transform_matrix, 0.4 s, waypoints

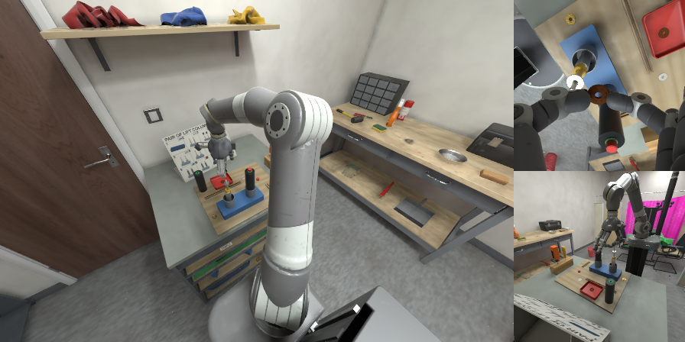R 575 -123 1114, -2 1 -100, 83 -55 -2, 17, tips 0 -22 158, 30 109 169, 0 18 160, -30 101 173. Camera 7 107 1657, 59 -44 -68, -60 -80 0
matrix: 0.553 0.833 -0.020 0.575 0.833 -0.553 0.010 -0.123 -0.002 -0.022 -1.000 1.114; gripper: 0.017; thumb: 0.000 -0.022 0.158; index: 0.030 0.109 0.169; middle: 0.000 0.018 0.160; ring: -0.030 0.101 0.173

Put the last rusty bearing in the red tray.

matrix: 0.622 0.783 -0.008 0.701 0.783 -0.622 0.008 -0.172 0.002 -0.011 -1.000 1.018; gripper: 0.003; thumb: 0.000 -0.019 0.156; index: 0.030 0.112 0.168; middle: 0.000 0.013 0.158; ring: -0.030 0.101 0.174
